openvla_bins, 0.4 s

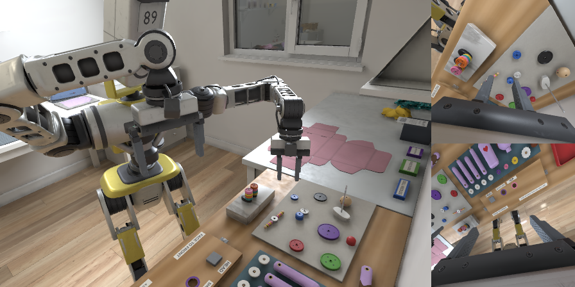R -85 31 535, 6 89 45, -84 28 -45, 110. L 223 101 826, 2 97 25, 98 3 -18, 41. Base. Camera 1369, -6 -89 -45

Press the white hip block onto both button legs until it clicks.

128 128 128 128 128 128 255 196 149 123 89 58 91 94 128 128 128
